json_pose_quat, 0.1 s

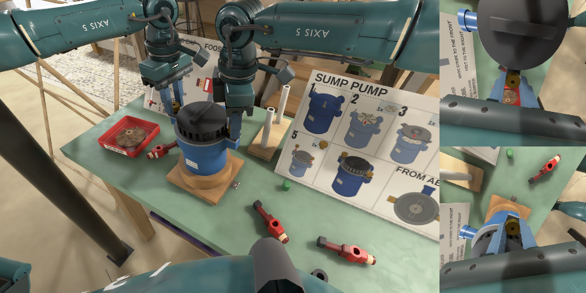R 467 56 212, 0 0 -100, -96 -26 0, 26. L 522 215 213, 0 0 -100, -92 40 0, 26. Base. Head 11 46. Camera 108 16 523, 68 14 -72, 20 -98 0
{"right": {"position": [0.467, 0.056, 0.212], "rotation": [0.001, 0.795, -0.606, 0.000], "gripper": 0.026}, "left": {"position": [0.522, 0.215, 0.213], "rotation": [0.001, -0.549, 0.836, 0.002], "gripper": 0.026}, "base": [0.000, 0.000, 0.000], "head": [0.200, 0.798]}

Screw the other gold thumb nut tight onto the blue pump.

{"right": {"position": [0.467, 0.057, 0.212], "rotation": [0.001, 0.737, -0.676, 0.000], "gripper": 0.000}, "left": {"position": [0.522, 0.214, 0.213], "rotation": [-0.003, -0.471, 0.882, 0.004], "gripper": 0.000}}
